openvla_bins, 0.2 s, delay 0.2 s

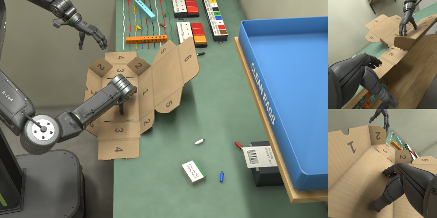R -147 -22 1350, -4 66 75, 8 -74 67, 81, tips 13 -7 103, 18 88 105, 3 90 105, -10 90 102, -24 88 86. L -297 -255 1527, 16 84 52, -94 -3 33, 81, tips 13 17 100, 18 -90 103, 3 -92 104, -11 -92 101, -23 -89 85. Base. Camera 1835, 0 -69 -72

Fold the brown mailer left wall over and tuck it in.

128 128 128 128 128 128 254 128 128 128 128 128 128 128 128 128 128 128 128 128 128 128 127 146 147 123 137 115 255 128 127 128 128 129 128 128 128 129 128 128 128 128 128 128 128 128 128
